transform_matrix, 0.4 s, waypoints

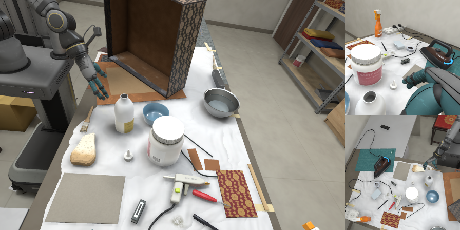R 251 431 218, -22 48 -85, 97 21 -14, 81, tips 13 -10 103, 18 89 104, 3 90 105. Camera 802 583 651, -71 13 -70, 2 99 16
matrix: -0.113 0.968 -0.224 0.251 0.851 0.210 0.481 0.431 0.513 -0.136 -0.848 0.218; gripper: 0.081; thumb: 0.013 -0.010 0.103; index: 0.018 0.089 0.104; middle: 0.003 0.090 0.105

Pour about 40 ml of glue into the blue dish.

matrix: -0.205 0.914 -0.351 0.273 0.652 0.395 0.647 0.436 0.730 -0.096 -0.677 0.151
